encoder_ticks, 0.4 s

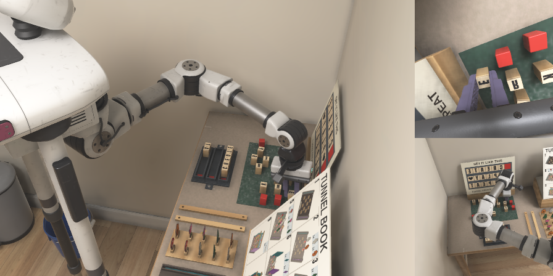R joints -11 92 96 96 92 77 -115, 687 -339 32, 7 -10 -99, -50 86 -12, 19. Torso joints 622. Base. Camera -41 -838 966, 48 59 -65, 78 -63 0
1918,3097,3142,3137,3091,2928,744,19,622,0,0,2048

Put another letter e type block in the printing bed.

1914,3126,3111,3140,3059,2955,747,13,622,0,0,2048
